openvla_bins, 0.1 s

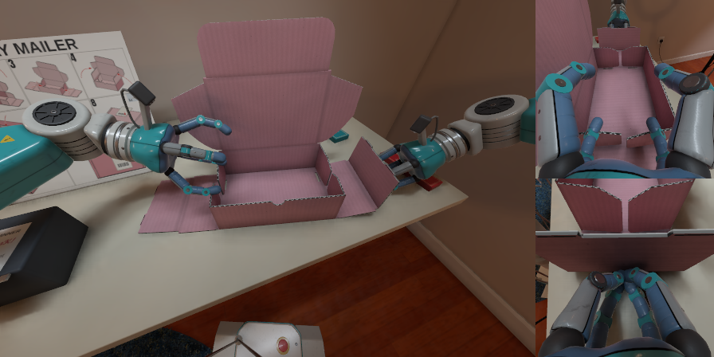R 221 4 390, -80 47 38, 36 -12 92, 0, tips 0 -5 123, 5 0 123, 0 5 123, -5 0 124. L -85 -33 312, 96 18 23, 22 4 -97, 90, tips 0 51 123, 51 0 123, 0 -52 124, -51 0 123. Base. Head 2 46. Camera 312, -3 -69 -72

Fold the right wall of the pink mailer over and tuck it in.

125 124 124 128 130 126 0 128 128 128 128 128 128 128 128 128 128 128 128 128 128 128 128 128 128 202 128 128 128 128 128 128 128 128 128 128 128 128 128 128 128 128 128
